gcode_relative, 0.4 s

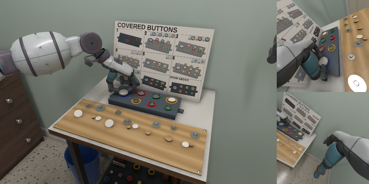R 663 -413 325, 0 0 -100, 100 0 0, 119, tips 21 -14 152, 30 130 154, 6 130 155. L 912 37 26, 0 -1 -100, -44 90 -1, 19, tips 24 -30 134, 25 -85 135, 9 -55 82. Camera 283 -259 486, 78 28 -55, 33 -94 -1

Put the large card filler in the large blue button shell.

T2 G91 G1 X0.0 Y-0.1 Z-1.5 A0.0 B0.0 C0.0 S3.4
